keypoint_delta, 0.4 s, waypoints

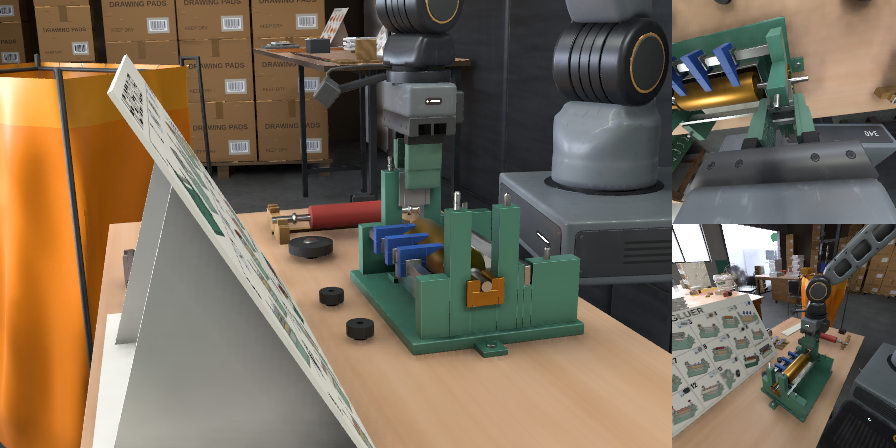R 87 176 885, -1 100 -1, -24 0 97, 25. Base. Camera 297, -1 25 97, 100 3 0

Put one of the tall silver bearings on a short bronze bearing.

R501523501497499512503499489 B500500500
